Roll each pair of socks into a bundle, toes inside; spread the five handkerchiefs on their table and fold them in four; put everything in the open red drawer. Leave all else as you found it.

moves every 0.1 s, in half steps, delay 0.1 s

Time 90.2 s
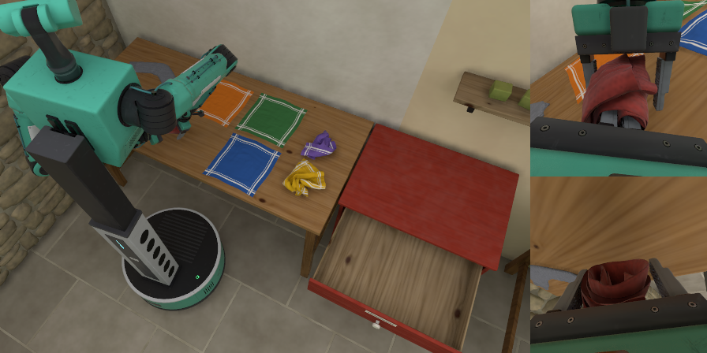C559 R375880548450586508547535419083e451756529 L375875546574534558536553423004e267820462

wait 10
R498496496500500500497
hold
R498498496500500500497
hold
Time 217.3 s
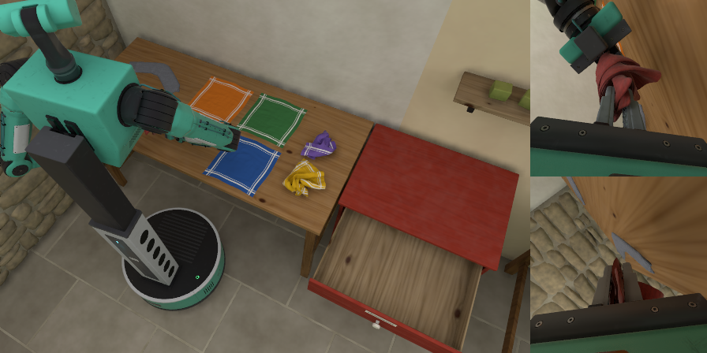C559 R354879562428532562496587450013e453809480 L347871545570538560444582513012e247809455

L491494491
L491496491
L493496490
L493494490
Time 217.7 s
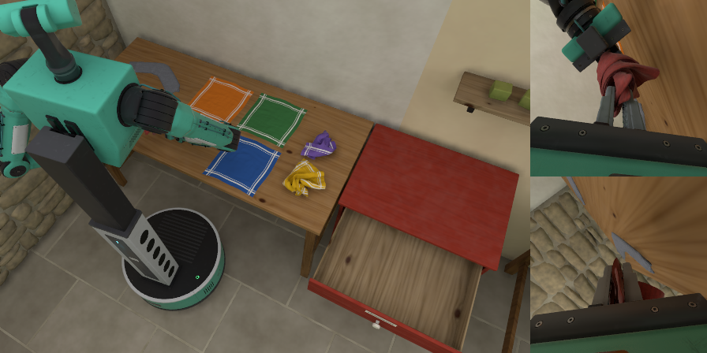C559 R354879562428532562496587450013e453809480 L345870543570538560444582513012e246808453

L494494492
L494494492
L495496494
hold
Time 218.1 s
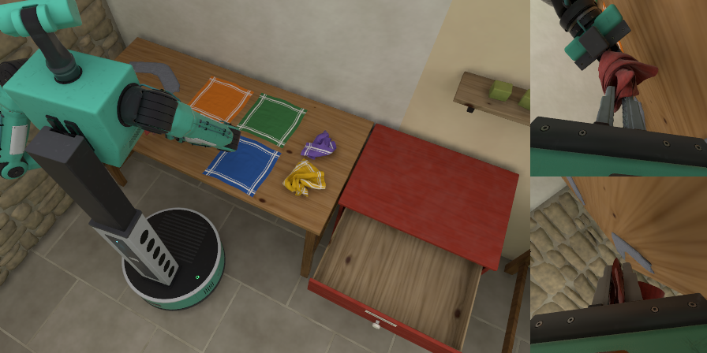C559 R354879562428532562496587450013e453809480 L344869542570538560444582513012e245807451

hold
hold
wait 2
L501498497503500501497
hold
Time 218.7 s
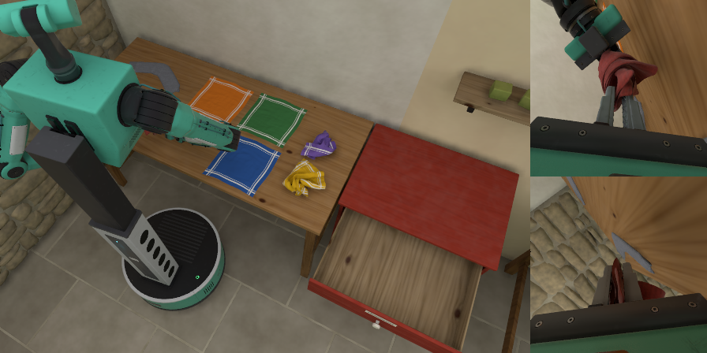C559 R354879562428532562496587450013e453809480 L344869542570538561444582513012e245807451

hold
L499498498500500500497
hold
L500498500500500500504
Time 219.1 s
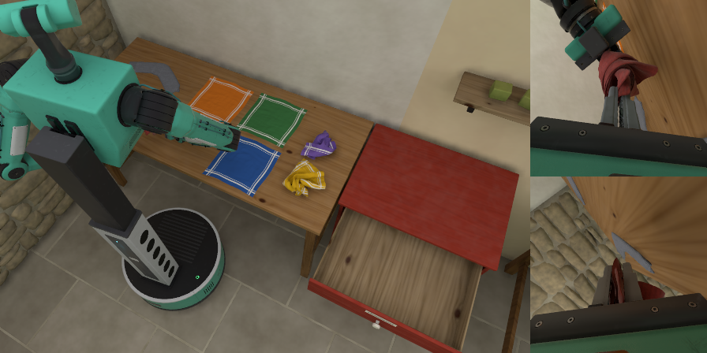C559 R354879562428532562496587450013e453809480 L344869541570538561444582514004e246807450

L502500499500500500495
L501500497
L501498497499498498500
L499498498492494493500
